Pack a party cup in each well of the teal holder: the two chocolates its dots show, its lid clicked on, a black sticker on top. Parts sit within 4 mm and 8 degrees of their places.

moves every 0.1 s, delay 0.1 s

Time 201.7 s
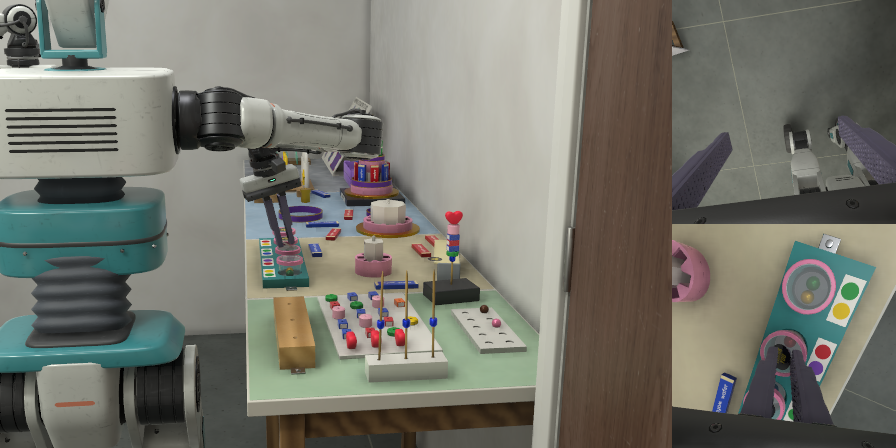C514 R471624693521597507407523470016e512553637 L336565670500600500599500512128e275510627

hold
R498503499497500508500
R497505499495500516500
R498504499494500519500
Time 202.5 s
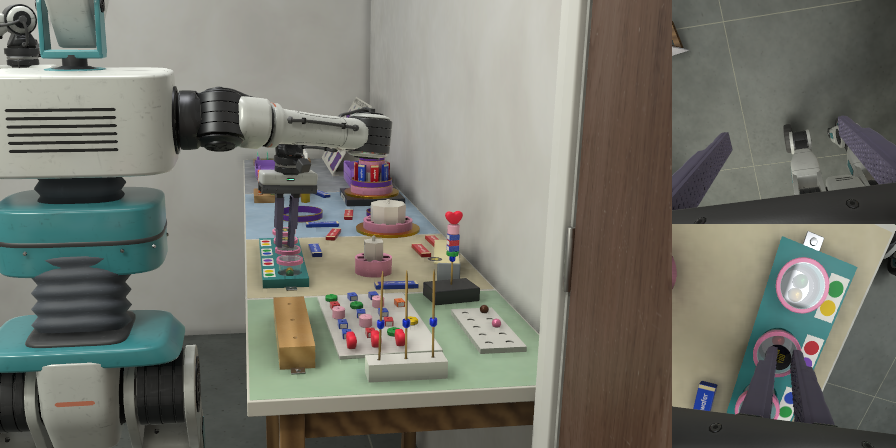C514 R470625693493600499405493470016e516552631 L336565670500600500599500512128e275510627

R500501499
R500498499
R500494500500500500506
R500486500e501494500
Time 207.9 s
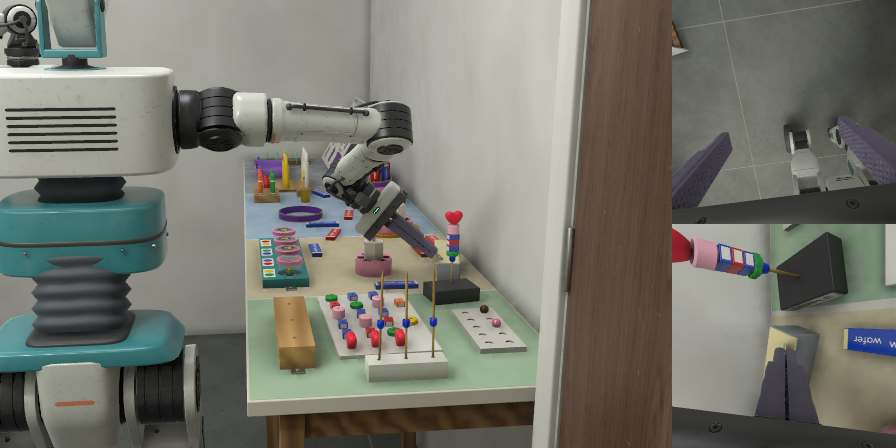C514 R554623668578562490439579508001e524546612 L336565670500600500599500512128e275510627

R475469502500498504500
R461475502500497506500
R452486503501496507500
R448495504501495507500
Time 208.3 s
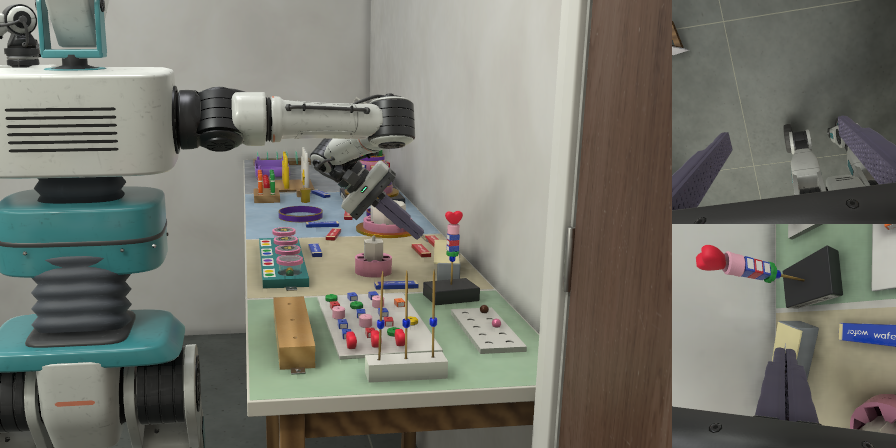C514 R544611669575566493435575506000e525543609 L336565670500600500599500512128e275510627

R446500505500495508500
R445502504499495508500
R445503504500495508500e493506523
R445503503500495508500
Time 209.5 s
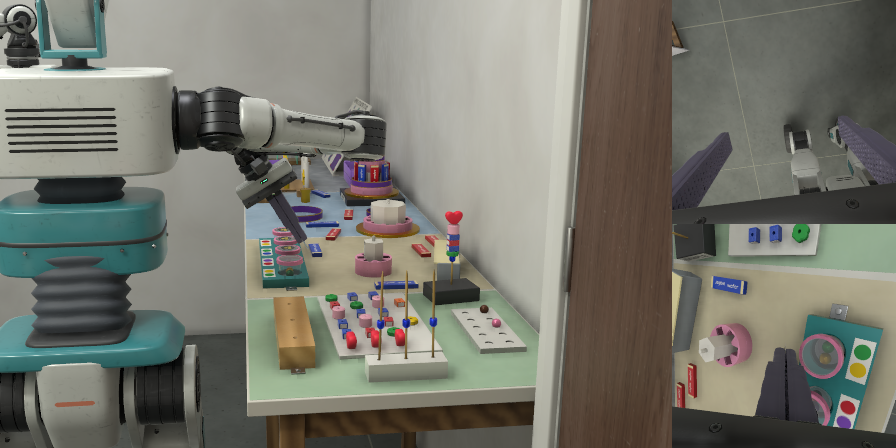C514 R480618673550586506414551490000e513555635 L336565670500600500599500512128e275510627

hold
R500500500
R500500500500500500516
hold
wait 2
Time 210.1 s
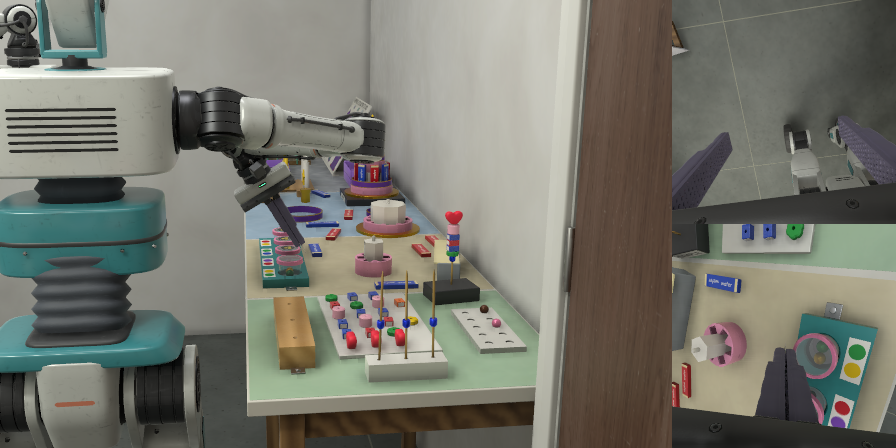C514 R480618673550586506414550490000e513555635 L336565670500600500599500512128e275510627

hold
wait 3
R496504500
R492507500500500501500
R490507500499500506500
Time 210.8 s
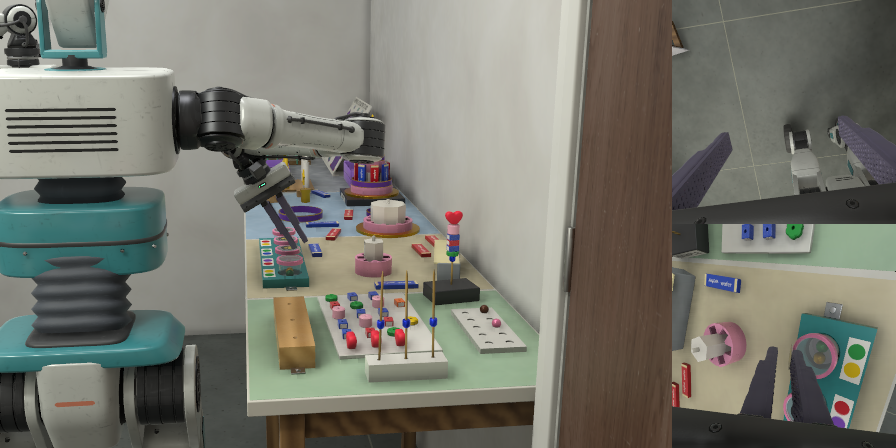C514 R479619672550587506414550490016e512556636 L336565670500600500599500512128e275510627

R491506500499500511500
R493506499499500513500
R493506499499500513500
R493506499498500513500
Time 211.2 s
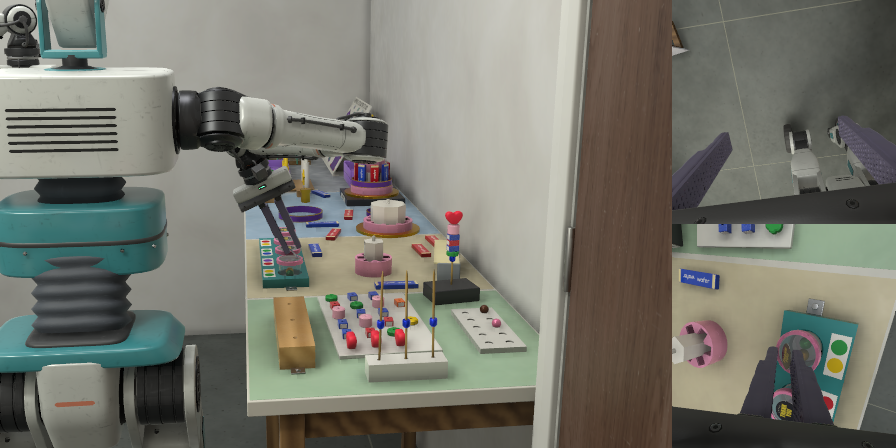C514 R475622672538592504408538490016e515554632 L336565670500600500599500512128e275510627

R494506499498500512500
R496504500499500508500
R498502500
hold
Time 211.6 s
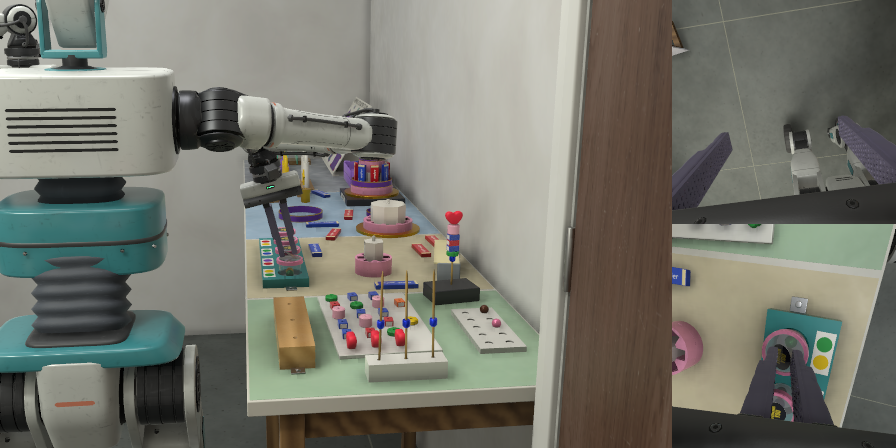C514 R473624672522597502403522489016e518552626 L336565670500600500599500512128e275510627

hold
R501500498
R501500496500500501500
R498502497499500508500
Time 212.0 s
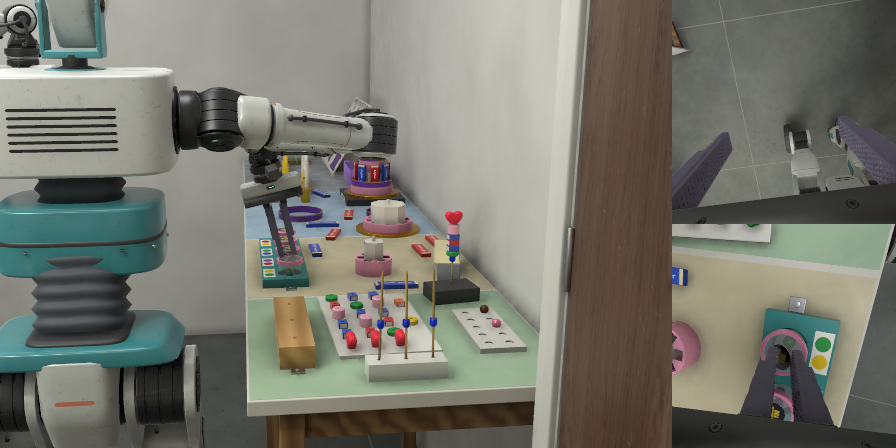C514 R473624672522598502403522489016e519551625 L336565670500600500599500512128e275510627

R497504499498500516500
R498503500498500519500
R499502500498500518500
R499504500499500512500
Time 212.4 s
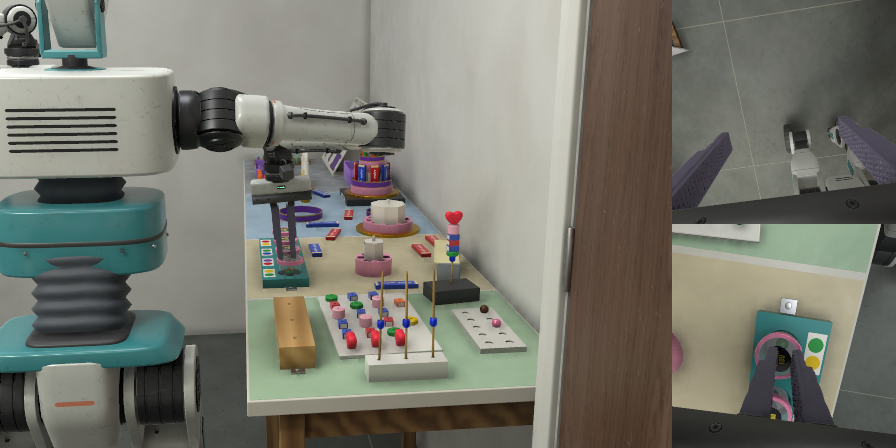C514 R472625671500600500401500488017e523546616 L336565670500600500599500512128e275510627

R500505500
hold
R500501500
R500498500
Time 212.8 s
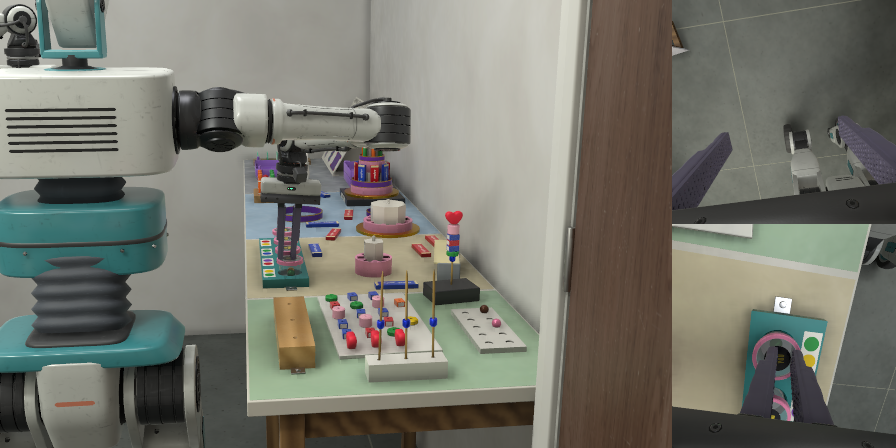C514 R472626671493600499401493488016e523545614 L336565670500600500599500512128e275510627

R500494500500500500506
R500486500
R500481499
R499487500
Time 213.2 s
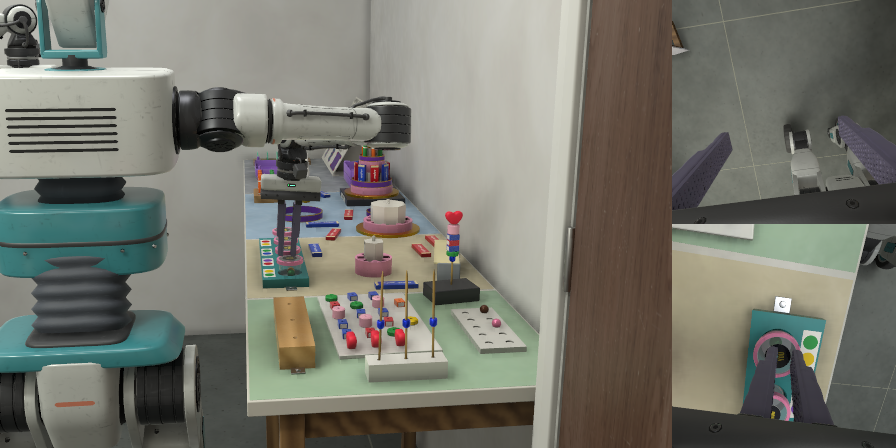C514 R472622671493600499401493488016e524544613 L336565670500600500599500512128e275510627

hold
R500500500
hold
hold
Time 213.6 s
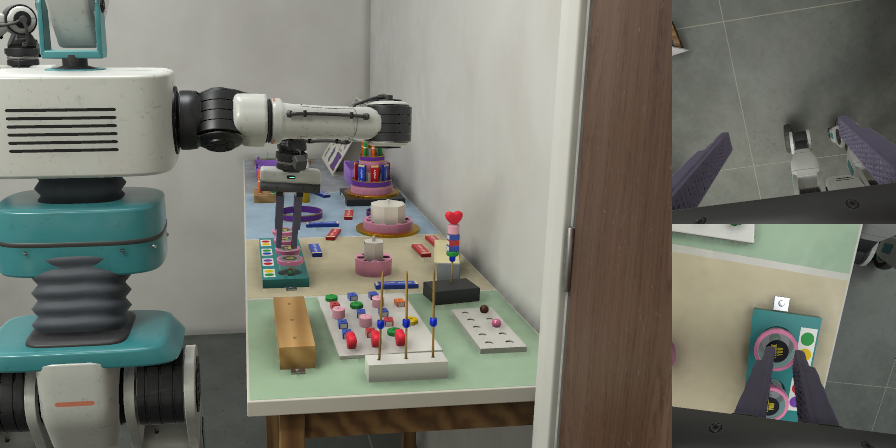C514 R472620671493600499401493488022e524544613 L336565670500600500599500512128e275510627

hold
R500489500500500500516
R500477500500500500540
R500467500500500500540
R500461500500500500540
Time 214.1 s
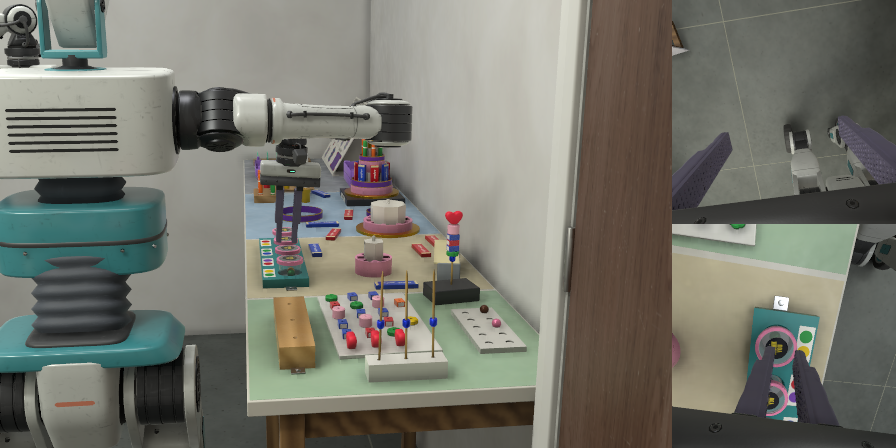C514 R472615671493600500401493488022e524543613 L336565670500600500599500512128e275510627

R500460500500500500540
R500463500499500500538
R500470500
R500479500
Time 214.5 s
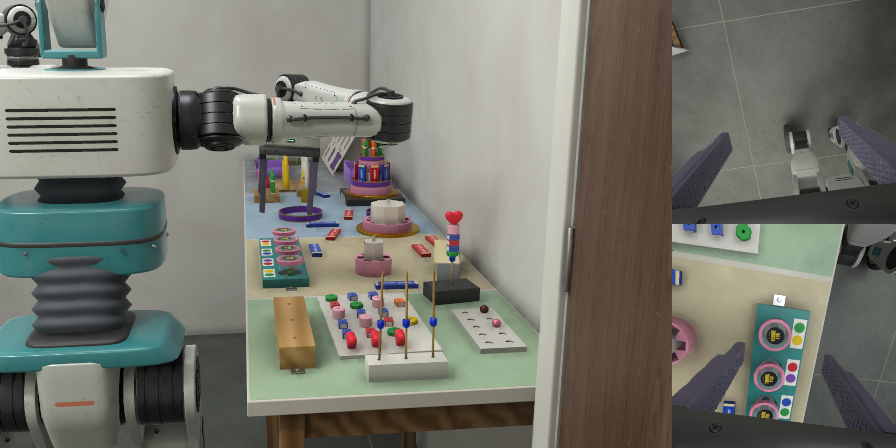C514 R472598671493600500401493488100e524542614 L336565670500600500599500512128e275510627

R499489500
hold
hold
hold
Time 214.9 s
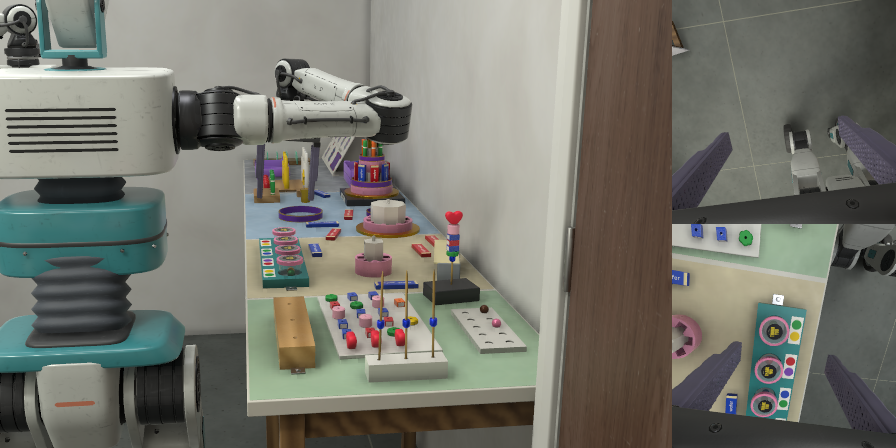C514 R472592671493600499401493488100e523542615 L336565670500600500599500512128e275510627

R501507500500500499476
R501513500
R501515501500500499500
R501515501
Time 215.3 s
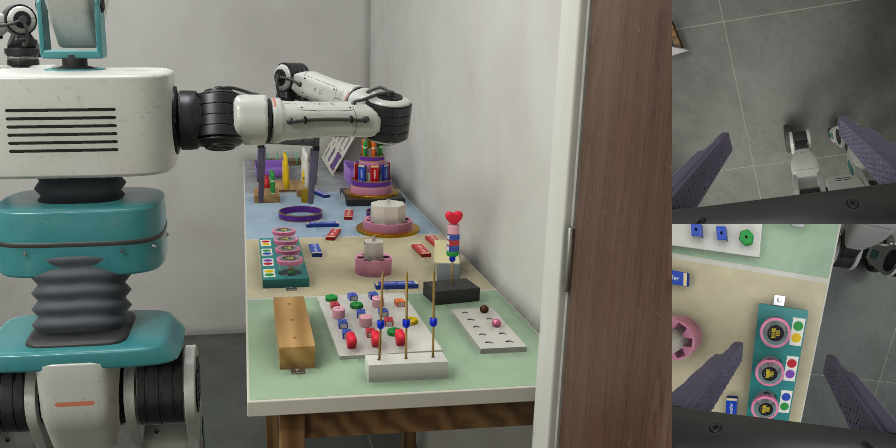C514 R472595671494600499401494488086e523542615 L336565670500600500599500512128e275510627

R501515500501500499500
R501515500
R501515500500500499500
R501514501500500499500
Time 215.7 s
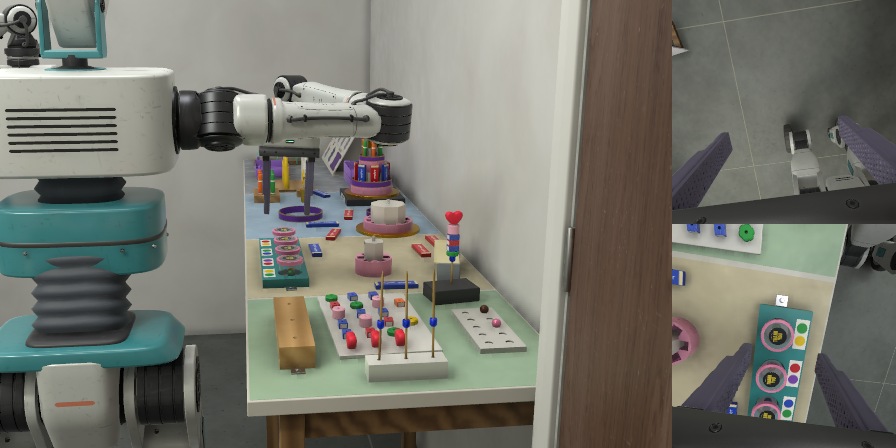C514 R472601671495600500401495488076e524542614 L336565670500600500599500512128e275510627

R501514501
R501515500500500499500
R501515500
R501515501500500499500
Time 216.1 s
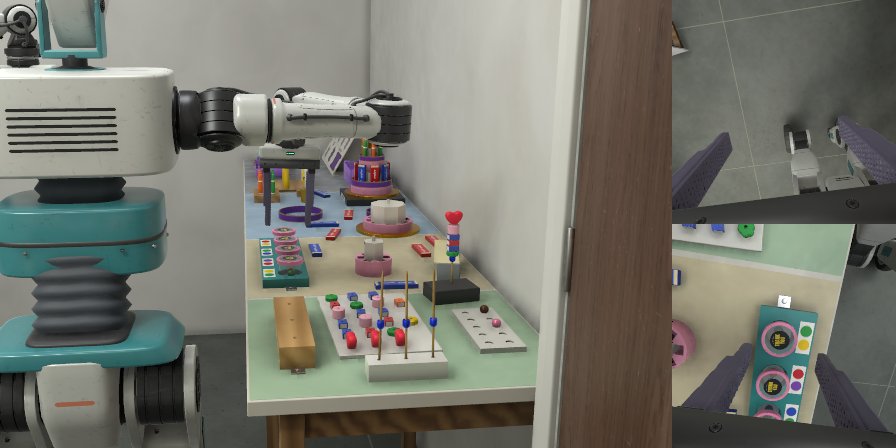C514 R473609671497600499401497488076e523544614 L336565670500600500599500512128e275510627

R501514501501500499500
R501514500501500499500
R501514500500500499500
R501515500500500499500
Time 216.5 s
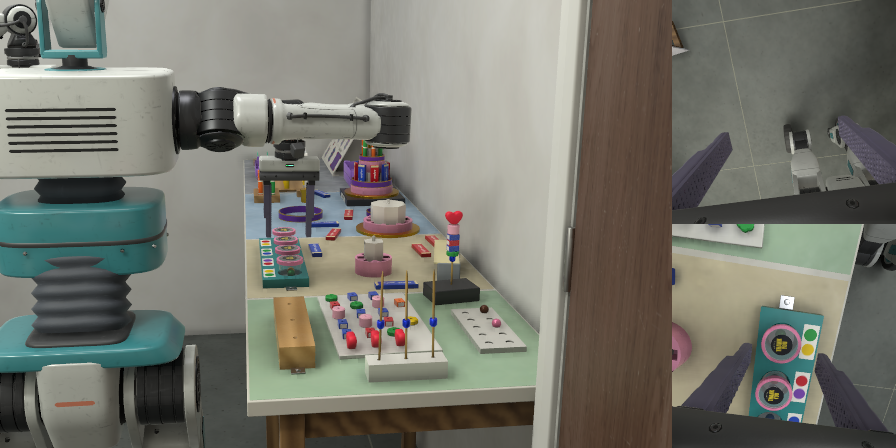C514 R473614672498600500401498488076e523544614 L336565670500600500599500512128e275510627

R501515501
R501514501500500499500
R501515500
R501515500501500499500
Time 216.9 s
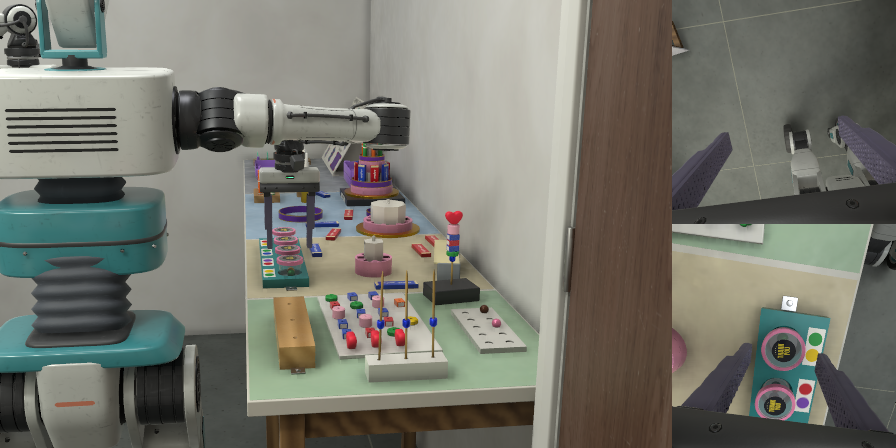C514 R474621672499600500401499488076e523546615 L336565670500600500599500512128e275510627

R501512500501500499500
R500510500e499500503
R500508500e499498503
R500506501
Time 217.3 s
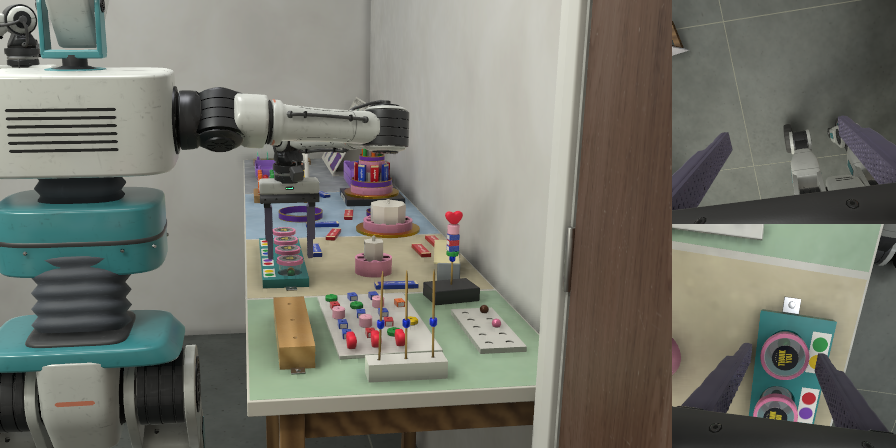C514 R474626672500600500401500488076e523547616 L336565670500600500599500512128e275510627

R500503500
hold
R500500500500500500477
hold
hold
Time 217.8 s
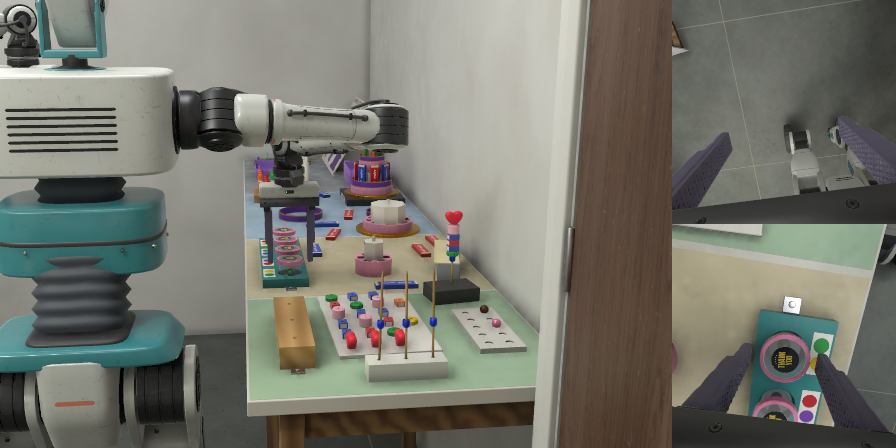C514 R474628672500600500401500488076e523546616 L336565670500600500599500512128e275510627

hold
hold
hold
R500500500500500500494
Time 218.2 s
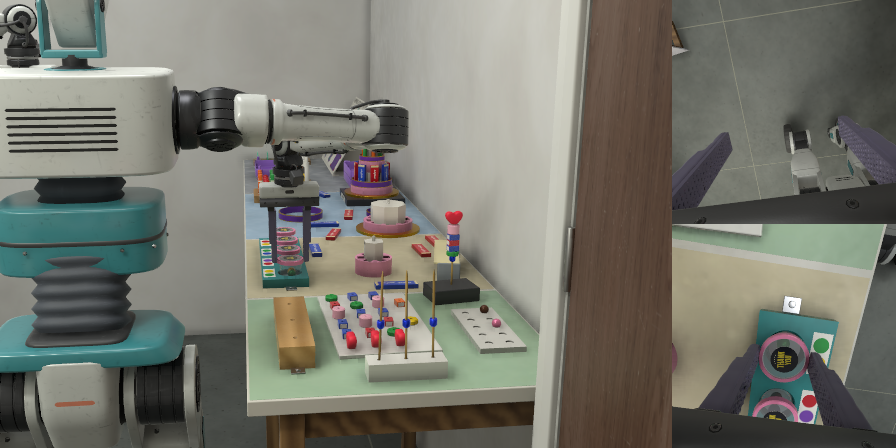C514 R474628672500600500401500488059e523547616 L336565670500600500599500512128e275510627

hold
hold
hold
hold
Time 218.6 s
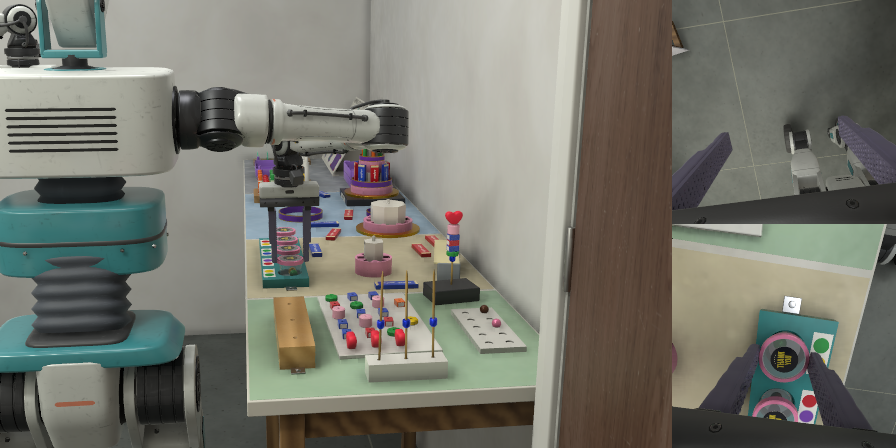C514 R474628672500600500401500488059e523546616 L336565670500600500599500512128e275510627

R500499500
R500498499
hold
hold
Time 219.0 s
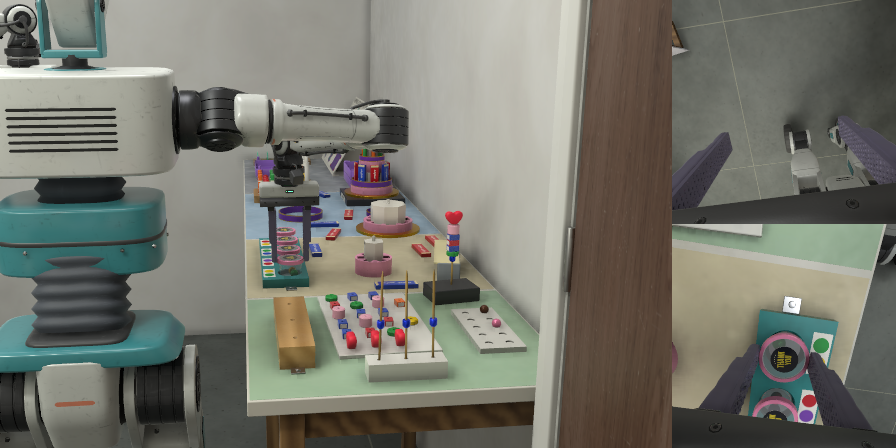C514 R474628672500600500401500488059e523546616 L336565670500600500599500512128e275510627

R499501500
R499503500500500500511
hold
hold
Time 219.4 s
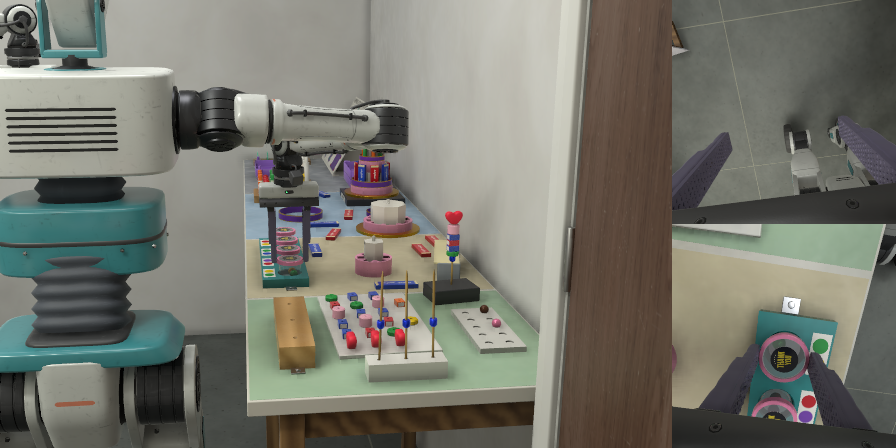C514 R474628672500600500401500488059e523547616 L336565670500600500599500512128e275510627

hold
hold
hold
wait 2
R500500500500495500500
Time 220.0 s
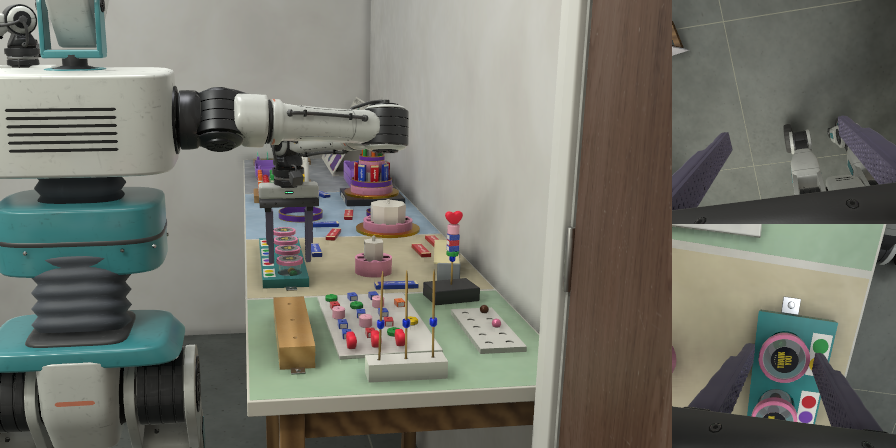C514 R474628672500600500401500488070e523547616 L336565670500600500599500512128e275510627

R500500500500489500500
R500500500500485500500
R500500500500482500500
R500500500500481500500
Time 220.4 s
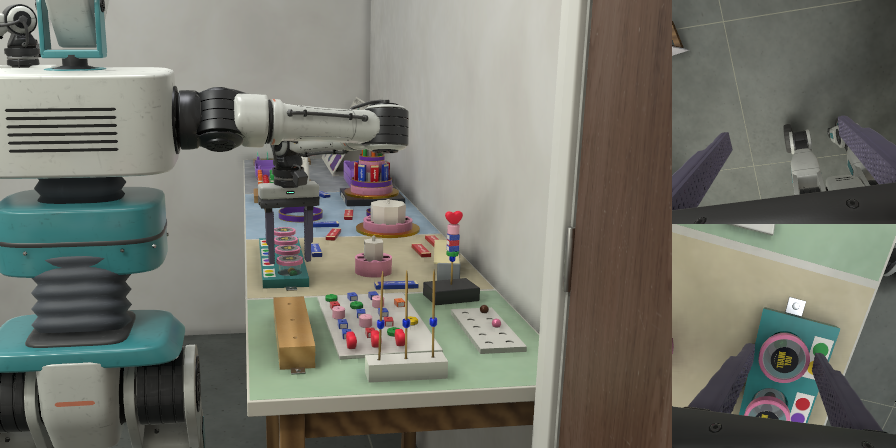C514 R474628672500600500403500475070e523547616 L336565670500600500599500512128e275510627

R500499500500482500500
R500499500500482500500
R500500500500482500500
R500500500500481500500
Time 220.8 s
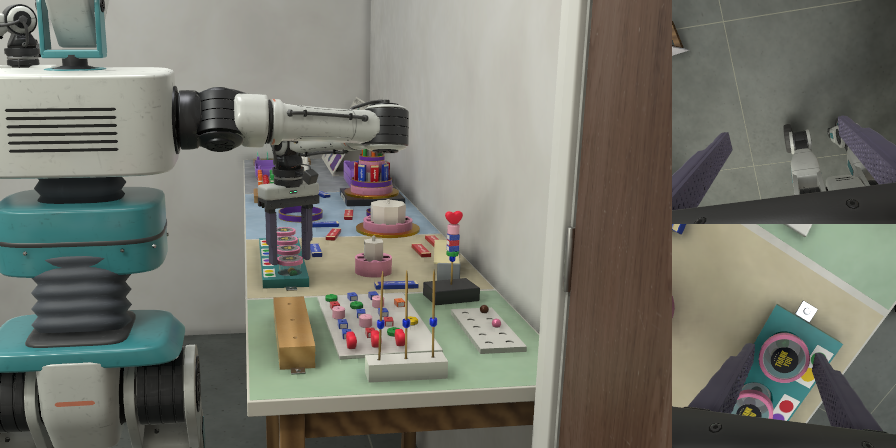C514 R474628672500600500414501449070e523547616 L336565670500600500599500512128e275510627

R500500500500481500500
R500500500500482500500
R500500500500482500500
R500499500499482500500
